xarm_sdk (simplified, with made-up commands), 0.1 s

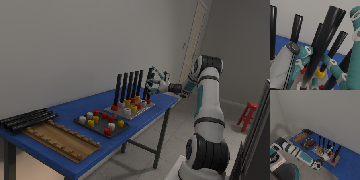R 545 -557 189, 100 0 -3, -2 -82 -57, 66, tips 0 -18 145, 97 -32 140, 12 17 148, -50 68 147, -17 -6 147. Base. Camera 46 652 475, 42 -87 -26, -87 -47 17
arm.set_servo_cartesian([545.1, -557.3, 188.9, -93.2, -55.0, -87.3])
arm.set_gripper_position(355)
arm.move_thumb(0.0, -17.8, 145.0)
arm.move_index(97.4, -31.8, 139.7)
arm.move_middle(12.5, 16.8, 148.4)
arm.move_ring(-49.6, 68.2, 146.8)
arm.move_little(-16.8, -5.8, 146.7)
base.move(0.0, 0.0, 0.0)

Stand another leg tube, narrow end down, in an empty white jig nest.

arm.set_servo_cartesian([549.2, -565.4, 187.0, -92.8, -54.7, -88.2])
arm.set_gripper_position(276)
arm.move_thumb(0.0, -12.5, 143.1)
arm.move_index(97.5, -31.9, 139.7)
arm.move_middle(3.3, 3.3, 140.5)
arm.move_ring(-49.6, 68.2, 146.7)
arm.move_little(-11.9, -2.9, 144.2)
base.move(0.2, 0.1, 0.0)
